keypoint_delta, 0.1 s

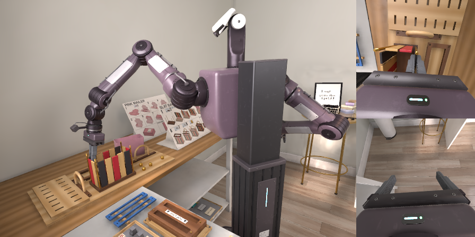R 608 547 1294, 40 73 55, 81 0 -59, 110. L -410 410 858, -15 98 -16, -72 0 69, 5. Base. Camera 542, -2 27 96, 100 6 0

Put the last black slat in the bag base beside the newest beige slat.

R501500500499500500499500500 L501500500503500496495500503 B500500500
